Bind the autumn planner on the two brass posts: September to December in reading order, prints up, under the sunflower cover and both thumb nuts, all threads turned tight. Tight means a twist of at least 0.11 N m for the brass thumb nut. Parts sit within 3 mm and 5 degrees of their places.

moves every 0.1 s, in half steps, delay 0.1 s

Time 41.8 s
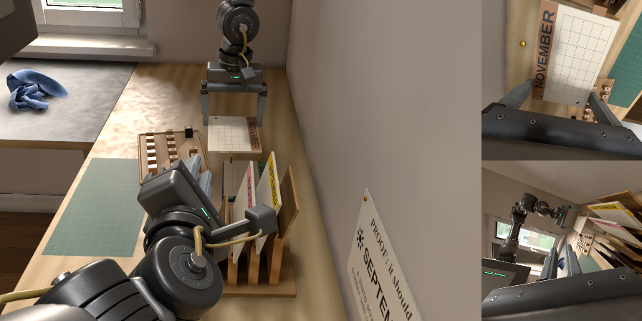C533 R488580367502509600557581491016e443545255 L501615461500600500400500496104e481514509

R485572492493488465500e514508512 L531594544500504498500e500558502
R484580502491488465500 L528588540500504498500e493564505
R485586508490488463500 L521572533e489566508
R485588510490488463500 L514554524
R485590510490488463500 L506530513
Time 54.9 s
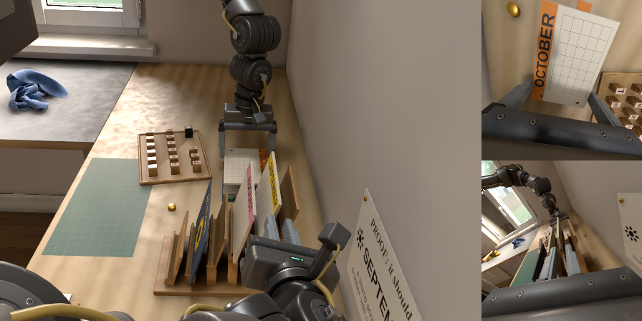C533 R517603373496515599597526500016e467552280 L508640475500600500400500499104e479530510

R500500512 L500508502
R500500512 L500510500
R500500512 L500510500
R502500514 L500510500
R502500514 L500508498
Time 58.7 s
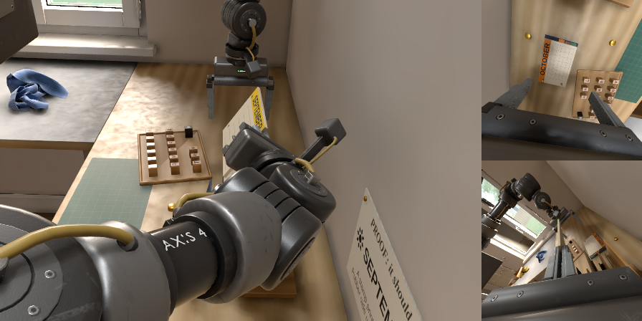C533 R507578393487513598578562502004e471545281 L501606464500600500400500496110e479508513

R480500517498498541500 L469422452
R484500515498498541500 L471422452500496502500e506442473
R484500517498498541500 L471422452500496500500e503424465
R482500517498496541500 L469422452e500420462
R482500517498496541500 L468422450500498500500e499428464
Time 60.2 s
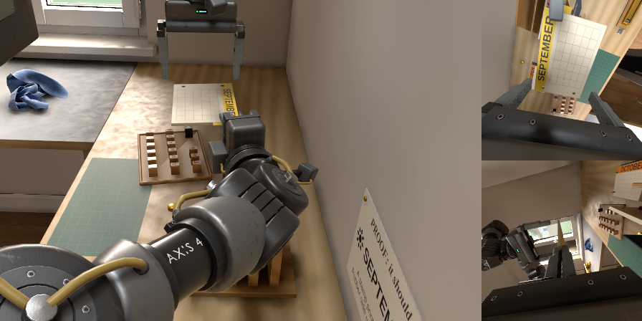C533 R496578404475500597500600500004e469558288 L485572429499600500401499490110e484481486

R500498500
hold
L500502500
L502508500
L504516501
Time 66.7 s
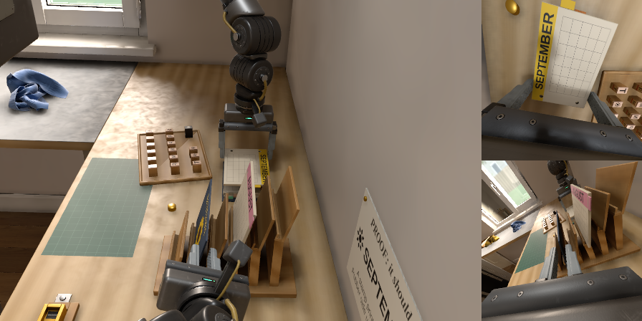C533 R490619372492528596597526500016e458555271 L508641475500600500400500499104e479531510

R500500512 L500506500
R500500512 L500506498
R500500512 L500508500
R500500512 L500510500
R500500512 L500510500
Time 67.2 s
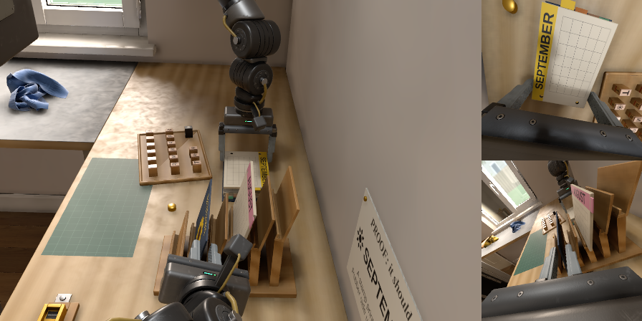C533 R490619375492528596597526500016e459556273 L509643475500600500400500499104e479532510

R499500508 L500510500
L500510500
hold
hold
hold
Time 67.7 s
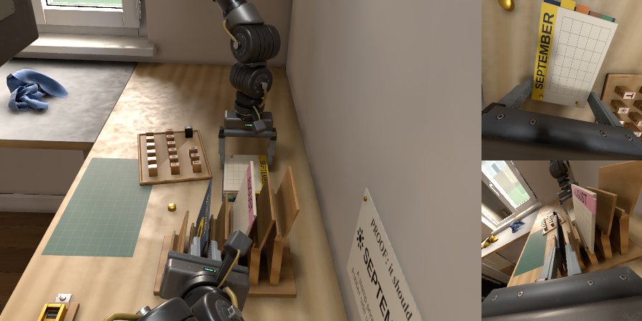C533 R490619376492528596597526500016e459556273 L509645475500600500400500499104e479533509

R500500500500500500484 L500500500500500500510
hold
hold
hold
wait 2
R504492499 L500494500
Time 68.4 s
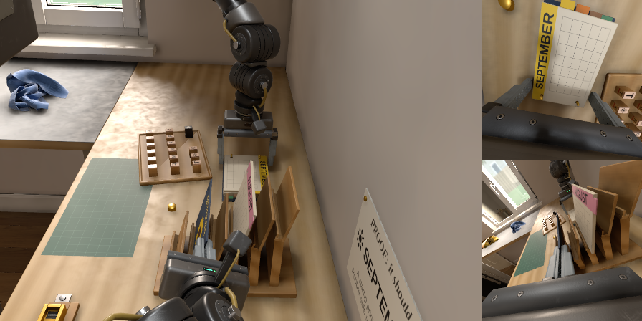C533 R490619376492528596596526501002e459556273 L509645475500600500400500499110e479533509

R508478499 L500486500
R512452500 L500468500
R514426500 L500450500
R514400502500500500500e506442475 L498432498
R510388502501500504500e504438473 L495418495
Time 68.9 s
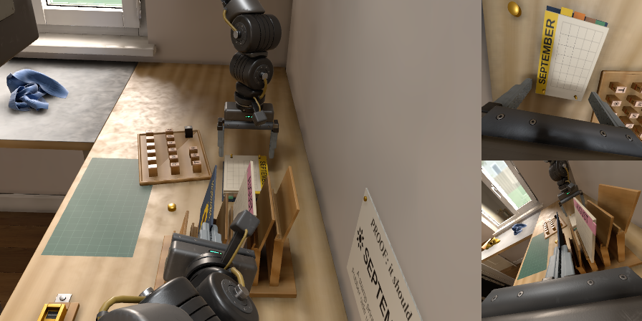C533 R492607376492529595596526500002e460549270 L509636475500600500400500499110e479528512

R507394507500498514500e509442482 L490410487
R504420512498498527500 L487410478500498500500
R503440518499498536500e510480502 L481412470e502440502
R501456520498498541500e518488515 L479414465500496502500
R501464520498498543500 L474416459
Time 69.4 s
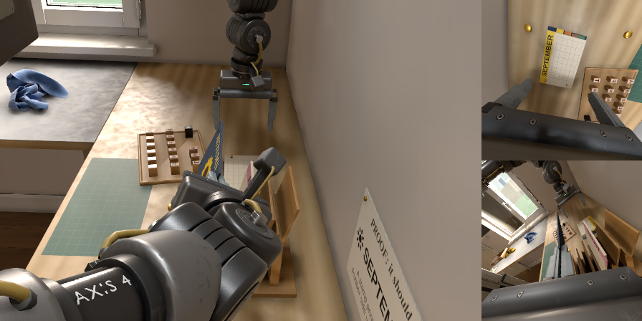C533 R493588379485527595588547501002e463540269 L505615470500600500400500498110e478513514

R501470522498496543500 L471420454500496500500
R502476524498496541500 L471424454
R504484528498498541500 L471424452500496500500
R504488530498498541500 L469424454
R503492532498498541500 L468424450500496502500
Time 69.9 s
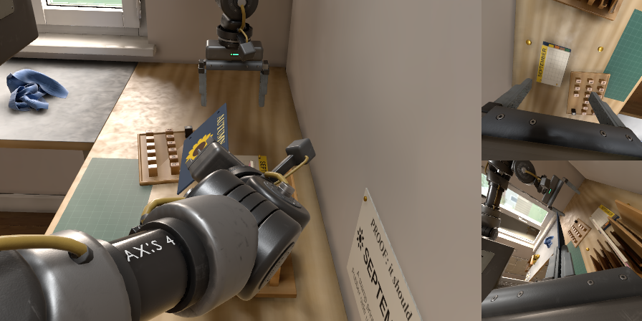C533 R494582385474521594567575502002e468541275 L498595459501600500400501495110e479502511

R503492532498498541500 L468424450e505432465
R503492532498498541500 L469424452500496502500e502420457
R505492532498498541500 L469422452e496420462
R505490532498498541500 L469424452500496500500e495432464
R505492532498498541500 L470430446
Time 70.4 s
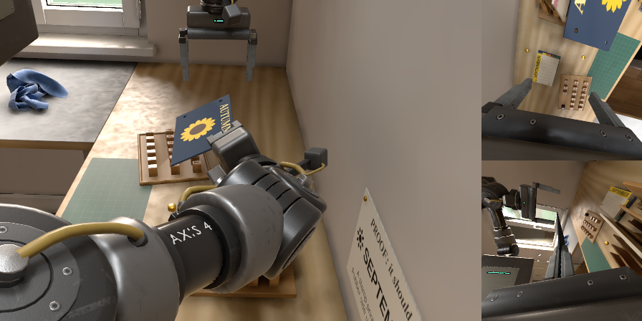C533 R495580393466512593537593501002e472546283 L490577447500600500400500492110e479485502

R505490532498498541500 L472440437500496502500
R505490532498498539500 L478464433
R504492528498498539500 L486496433
R506494523499498533500 L494516444498500500500
R503496518499498522500 L498522462
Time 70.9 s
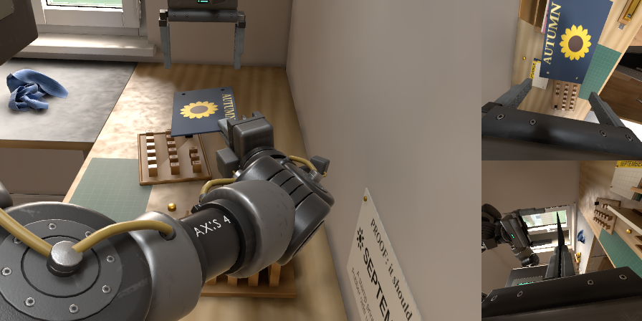C533 R496578400461502592506600500002e474553291 L485570432500600500400500490110e482479489

R504496512500500512500 L499514480
R499498506 L499506492
R498498502500500502500
hold
hold
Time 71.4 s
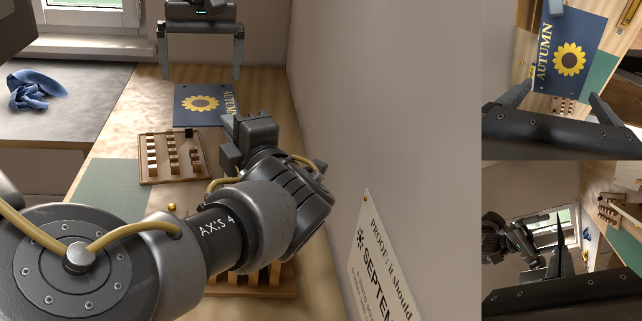C533 R497578402461500592500600500002e474554293 L485572429500600500400500490110e484481486

L504510501
L508518501
L508524501
L504522499
L502520500
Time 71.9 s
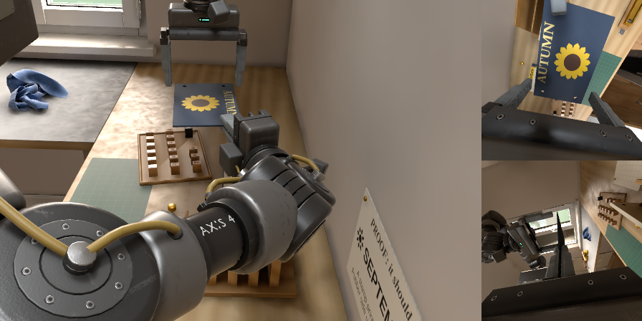C533 R497578402461500592500600500002e474554293 L487576429499600500400499490110e485484486

L500518500
hold
hold
L500500500
L500500500500500500480
hold
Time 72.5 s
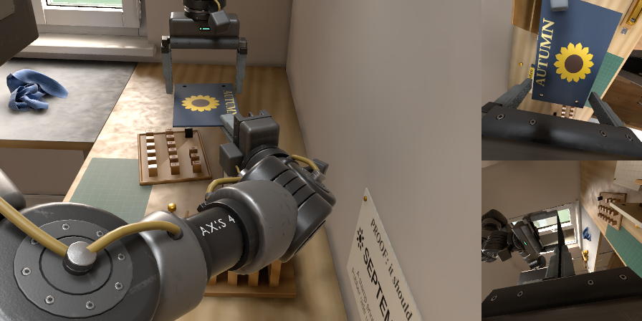C533 R497578402461500592500600500002e474554293 L487578429500600500400500490110e486486486

hold
hold
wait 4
R500500500500500500514
hold
hold
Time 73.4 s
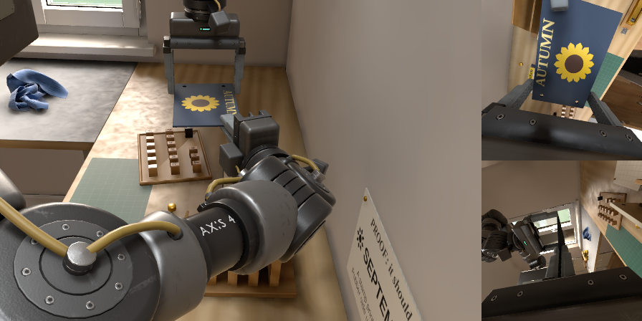C533 R497578402461500592500600500008e474554293 L487578429500600500400499490104e486486486

hold
R503500491 L501500506
R509500478 L505500519e492492515
R509498454 L510506541e489500534
R505494428 L518514564500502500500e484510557
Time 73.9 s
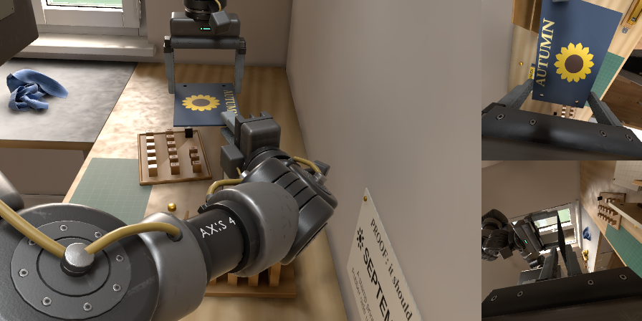C533 R498578399461500592500600500016e474553291 L487579431500600500400500490104e485485489

R481486414 L524534577e484530569
R445478417 L530556580500502500500
R415472430 L531574570500504500500
R408472437 L532586562
R419476447 L531594556502504498500
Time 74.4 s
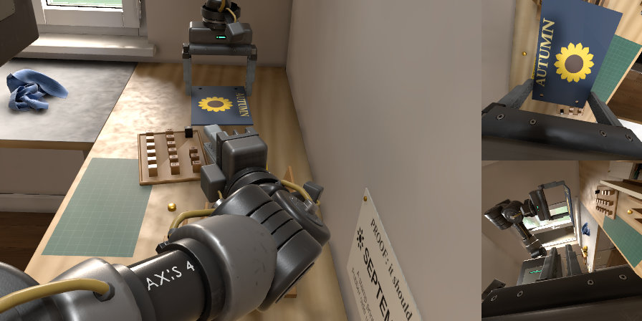C533 R487573381461500592500600500016e461549271 L494591449499600499400499493104e482496503

R442482464 L532598552500506498500e499566522
R466490479 L533598548500506498500
R487496492 L533598548500504498500
L531598546500504498500
L529600548500504500500
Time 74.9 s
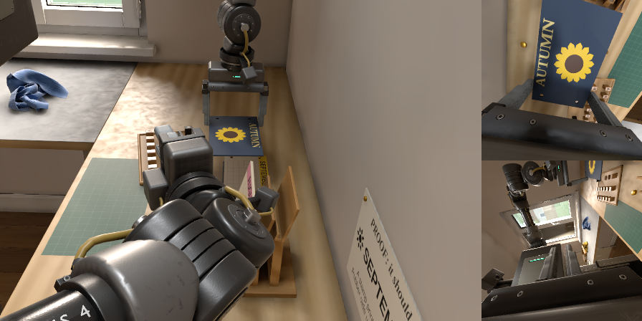C533 R477570374461500592500600500016e455548264 L502614461499600500400499496104e482513508

L527596546500504500500
L524588541e491570507
L519574532500502498500
L513554522
L508528513
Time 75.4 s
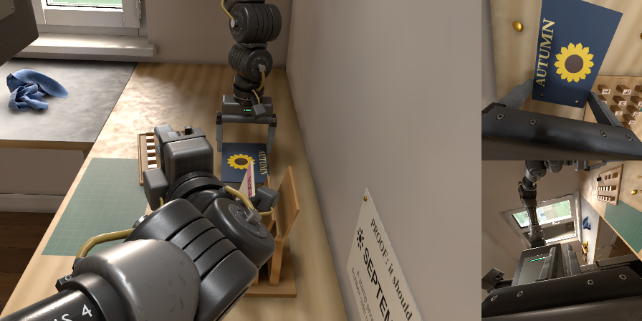C533 R477570374461500592500600500016e455548264 L508636471499600500400499499104e480528509

L503512504
hold
hold
L500498500
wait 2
L500500502
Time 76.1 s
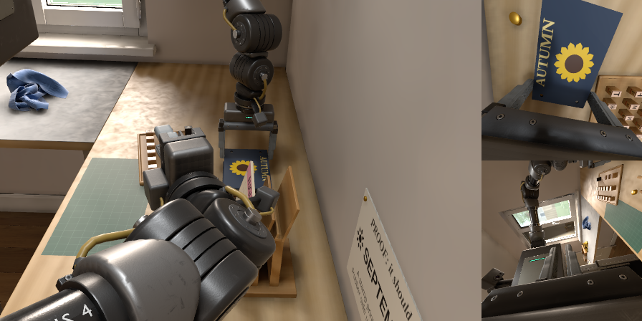C533 R477570374461500592500600500016e455548264 L508638472500600500400500499104e480529509

L499502506
L500504510
L500506512
L500506512
L498506512
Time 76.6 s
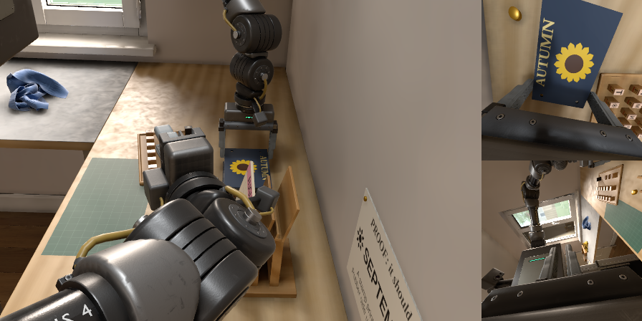C533 R477570374461500592500600500016e455548264 L509639474500600500400500499104e480529510

L499506508
L499508504
L500510500
L500512500
L502512500
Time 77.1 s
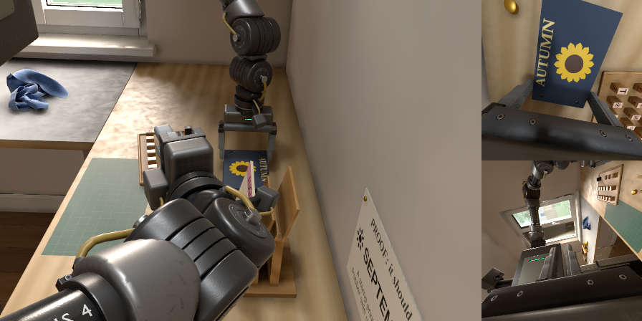C533 R477570374461500592500600500016e455548264 L508642475500600500400500499104e479531510

L500512500
L500510500
L498506500
L500502500
hold
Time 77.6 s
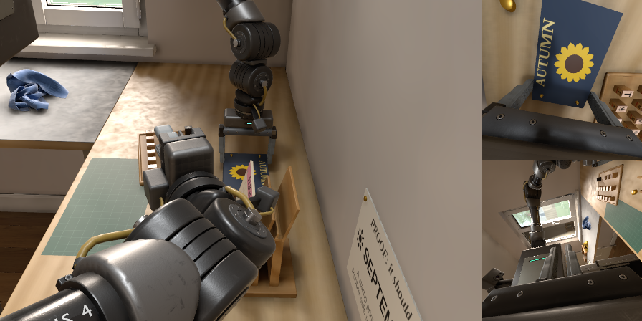C533 R477570374461500592500600500016e455548264 L508644475500600500400500499104e479532509

hold
L500500500500500500510
hold
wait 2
L500498500
L500486500
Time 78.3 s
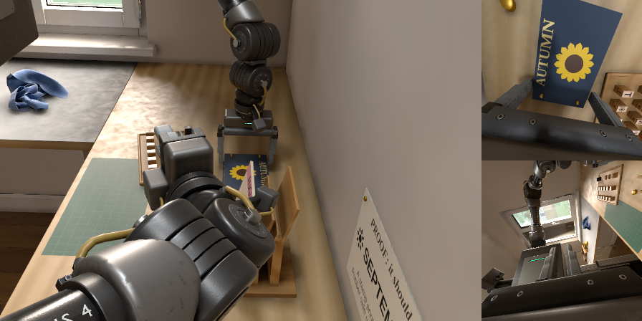C533 R477570374461500592500600500016e455548264 L509644475500600500400500499110e479532509

L498470498500498500460
L483456482500490500460
L462454461500480500460
L438468438500470500460
L421490421500462500460e509508482
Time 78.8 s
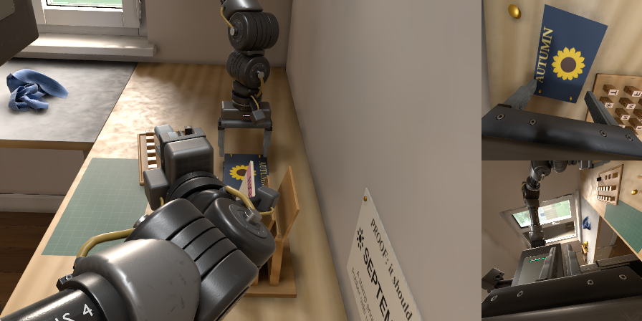C533 R477570374461500592500600500016e455548264 L504636471500600500400500490079e479528511

L412506412500458500464
L411510408500454500500
L412512410500454500500
L410514410500456502500
L417520415500462502500e521546424
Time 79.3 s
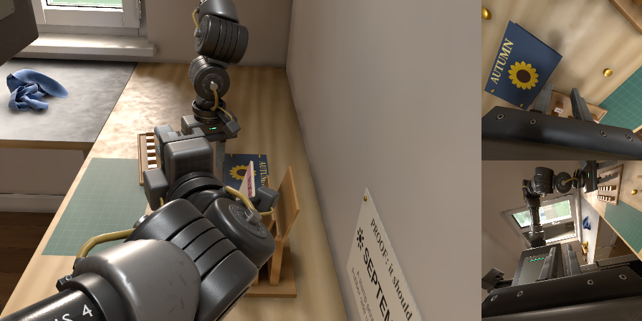C533 R477570374461500592500600500016e455548264 L483637450501600500410501456036e483537500

L423526420500468500500e518546420
L440530440500480500500
L460528460
L481520481
hold
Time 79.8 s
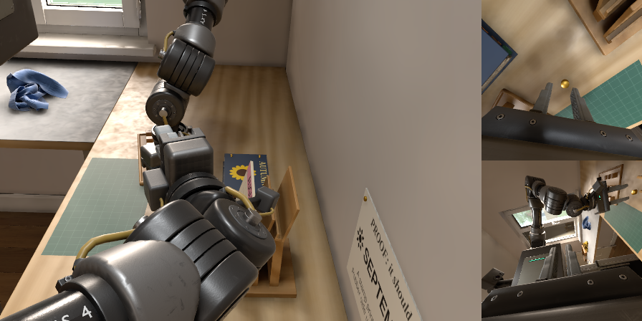C533 R477570374461500592500600500016e455547264 L468643435500600500420500440036e485546486

L498502500
hold
hold
L502508500500498500500
L502514502
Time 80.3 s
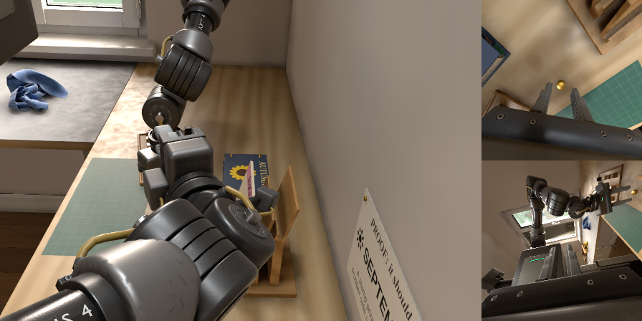C533 R477570374461500592500600500016e455547264 L468644434500600500420500440036e485547486

L502520502
L502518502
L502518500
L500516500
hold
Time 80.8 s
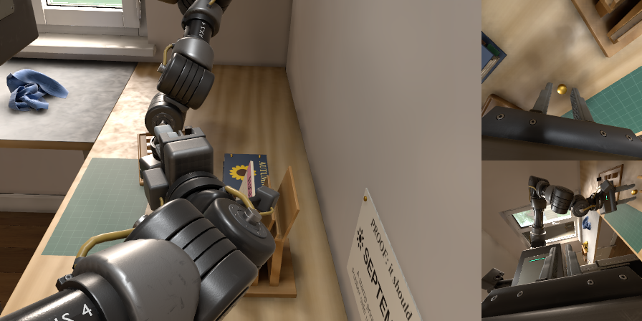C533 R477570374461500592500600500016e455547264 L469649434500600500420500439036e484550486

L500504500500500500464
hold
hold
hold
hold
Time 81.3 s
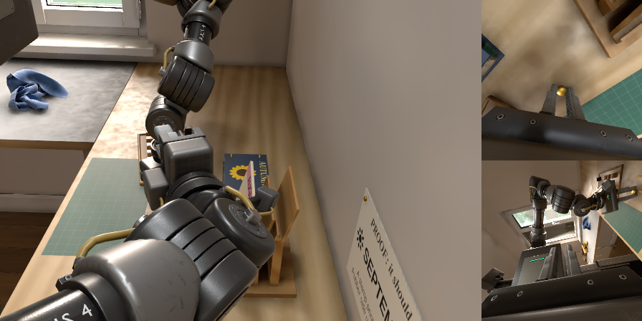C533 R477570374461500592500600500016e455547264 L469649434500600500420500439017e484550486

hold
L500498500
L500486500
L500470500
L505446507500494500500
L511432519500486500500e513444522
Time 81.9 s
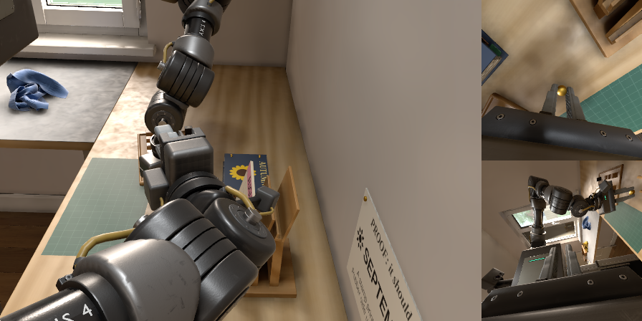C533 R477570374461500592500600500016e455547264 L469644435500600500421500439017e485547487

L531438544500464500500e501444550
L549458568500442500500e487452577
L561480586500426500500e472466595
L564492591500422500500e465476590
L565498593500420500500e462480583
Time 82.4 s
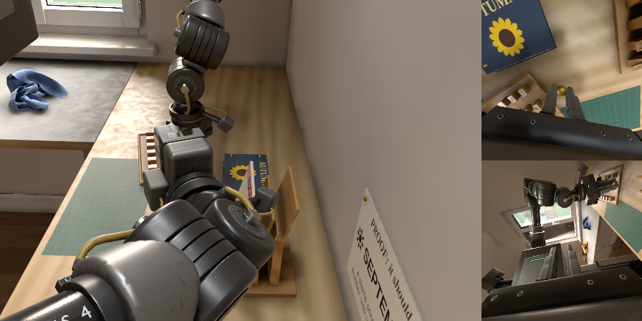C533 R477570374461500592500600500016e455548264 L480635450500600500458500409017e481536504

L564500591500422500500
L566500589500422498500
L564502589500424498500
L559508584500434500500
L552514575500448500500
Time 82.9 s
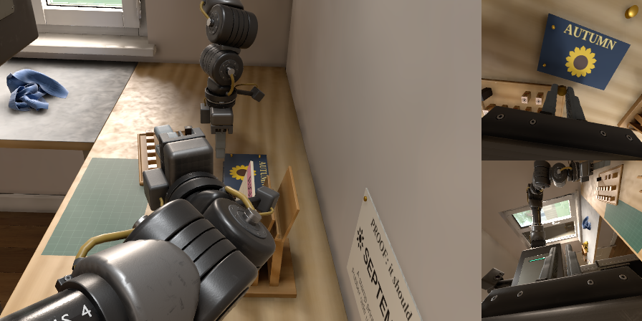C533 R477570374461500592500600500016e455548264 L496635472500600500520500402017e473534519

L539516555502470500500
L525514535502488498500
L513510516
L503504506500500500500
hold
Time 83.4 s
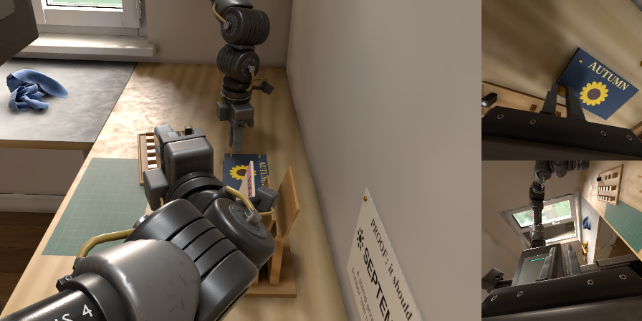C533 R477570374461500592500600500016e455548264 L502638480500600500533500406017e471535521

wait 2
L495506497
L489512494
L487516494
L491514495
L498512498e503502495
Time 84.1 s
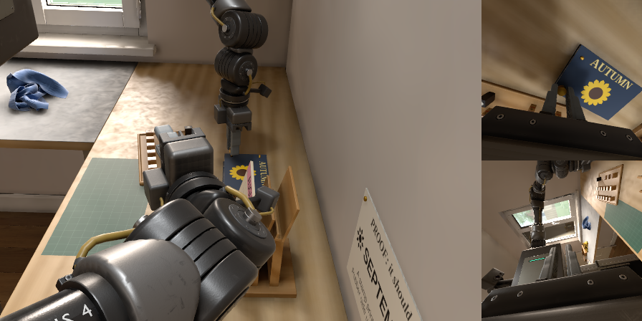C533 R477570374461500592500600500016e455548264 L500640479500600500533500406017e470537520

L500510500500504500500
L500506500500526500500
L500504500500552500500
L500502500500584500500
L502500500500604500500e511480492
